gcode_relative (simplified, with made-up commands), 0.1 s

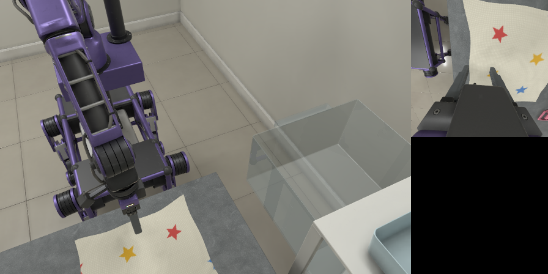R 576 -16 780, 0 0 -100, 100 0 0, 50. Camera 1015 -22 1516, -62 28 -74, 42 91 0

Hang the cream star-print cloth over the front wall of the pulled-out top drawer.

G91 G1 X0.4 Y-0.2 Z0.3 A0.0 B-0.2 C0.3 S49.6
